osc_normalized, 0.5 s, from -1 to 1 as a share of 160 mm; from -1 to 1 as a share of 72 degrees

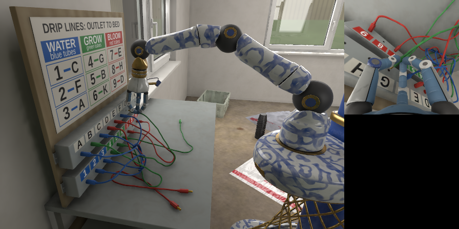R 620 -290 170, 11 -4 -99, 15 99 -2, 4, tips 0 -12 145, 5 8 145, -6 8 144. Base. Camera 632 582 529, -17 -90 -40, -98 18 0

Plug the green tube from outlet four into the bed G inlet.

[0.072, -0.028, 0.005, -0.004, -0.004, 0.007, 0.81, 0.000, 0.007, -0.006, 0.000, 0.000, 0.000, 0.003, -0.003, -0.006, 0.000, 0.000, 0.000]
